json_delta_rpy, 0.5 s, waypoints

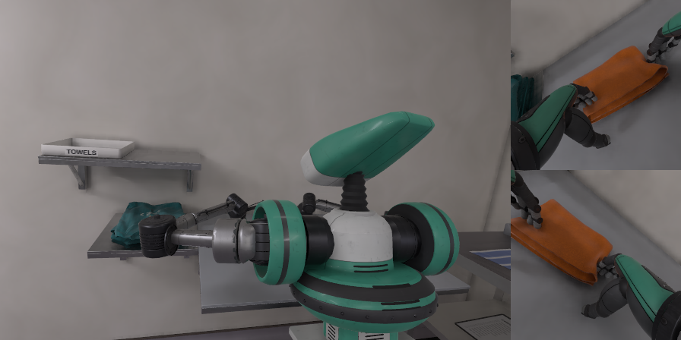R 529 -12 846, -10 9 -99, 99 6 -9, 75, tips 14 2 124, 21 92 126, 4 92 126, -13 92 122, -27 94 108. L 528 172 851, -5 -20 -98, -100 8 4, 75, tips 15 -2 124, 21 -92 126, 4 -92 125, -13 -93 121, -28 -94 108. Base. Camera -509 410 1354, 95 -24 -19, -22 -97 9

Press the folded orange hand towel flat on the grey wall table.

{"right": {"position": {"x": -0.3, "y": 0.2, "z": -0.6}, "rotation": {"roll": 0.6, "pitch": 0.1, "yaw": 0.0}, "thumb": {"thumb_x": 0.1, "thumb_y": 0.0, "thumb_z": 0.0}, "index": {"index_x": 0.9, "index_y": -0.9, "index_z": -0.8}, "middle": {"middle_x": -0.1, "middle_y": 0.2, "middle_z": -0.4}, "ring": {"ring_x": 0.2, "ring_y": 0.6, "ring_z": -0.2}, "little": {"little_x": 0.1, "little_y": 0.1, "little_z": 0.0}}, "left": {"position": {"x": 0.0, "y": 0.0, "z": 6.0}, "rotation": {"roll": -0.1, "pitch": 0.2, "yaw": 0.6}, "thumb": {"thumb_x": 0.1, "thumb_y": -0.4, "thumb_z": 0.0}, "middle": {"middle_x": 0.0, "middle_y": 0.1, "middle_z": -0.2}, "ring": {"ring_x": 0.4, "ring_y": 0.3, "ring_z": 0.4}, "little": {"little_x": -0.1, "little_y": -0.2, "little_z": -0.5}}, "base": {"forward": 0.2, "left": 0.0, "turn_left": 0.0}}
